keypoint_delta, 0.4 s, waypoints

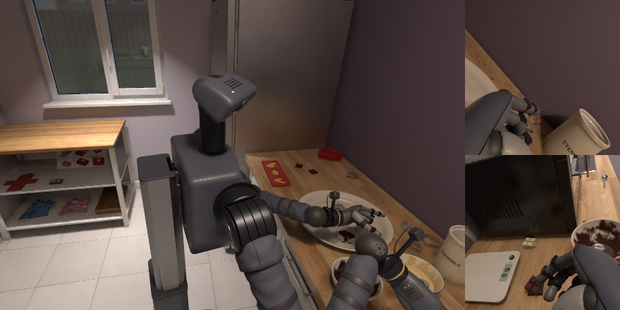R 525 614 408, 75 64 16, 14 8 -99, 65, tips 15 -12 123, 20 78 128, 5 57 118, -11 46 115, -24 49 104. L 526 616 710, 84 14 -53, -53 0 -85, 71, tips 15 12 123, 15 -104 124, 6 -44 75, -10 -40 67, -21 -39 60. Base. Camera 764, 1 45 89, 100 -2 0

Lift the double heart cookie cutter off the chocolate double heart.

R500500500499499506501501494t500500500i495527496m501486458r502494453l503491457 L500500500502500504498500496t500500500i500498499m500500500r500500499l500500500 B500500500
